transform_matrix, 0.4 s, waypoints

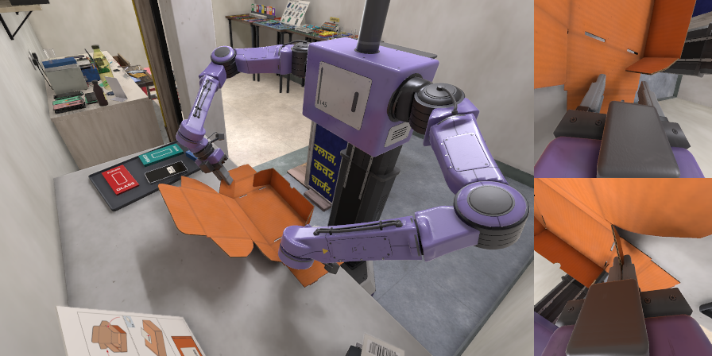R 447 -165 860, -37 33 -87, 50 -72 -49, 6. L 373 181 838, -51 -43 -75, -83 1 56, 60. Base. Camera 724 529 1465, -42 -66 -63, -84 54 0
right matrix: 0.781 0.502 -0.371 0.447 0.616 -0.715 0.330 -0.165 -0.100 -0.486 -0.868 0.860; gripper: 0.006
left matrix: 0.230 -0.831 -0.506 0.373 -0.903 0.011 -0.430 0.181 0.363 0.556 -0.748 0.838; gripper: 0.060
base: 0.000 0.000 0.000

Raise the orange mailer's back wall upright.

right matrix: 0.786 0.575 -0.228 0.438 0.618 -0.713 0.332 -0.164 0.029 -0.401 -0.915 0.860; gripper: 0.000
left matrix: 0.233 -0.830 -0.507 0.400 -0.903 0.009 -0.429 0.223 0.361 0.558 -0.747 0.848
